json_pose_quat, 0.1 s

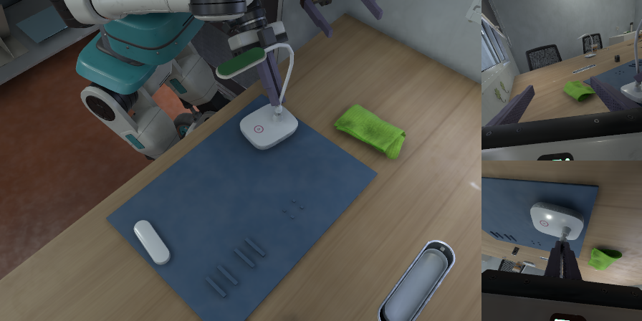R 417 -98 87, 57 -43 -70, 47 87 -15, 6. L 507 156 158, 75 -65 -7, -66 -75 -8, 128. Base. Camera 625 -724 802, -24 50 -83, 90 43 0
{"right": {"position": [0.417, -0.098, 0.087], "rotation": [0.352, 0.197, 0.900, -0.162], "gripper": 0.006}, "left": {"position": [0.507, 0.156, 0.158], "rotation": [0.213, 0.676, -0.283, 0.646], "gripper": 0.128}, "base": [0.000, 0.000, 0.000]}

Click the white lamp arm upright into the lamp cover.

{"right": {"position": [0.418, -0.098, 0.077], "rotation": [0.351, 0.201, 0.900, -0.164], "gripper": 0.000}}
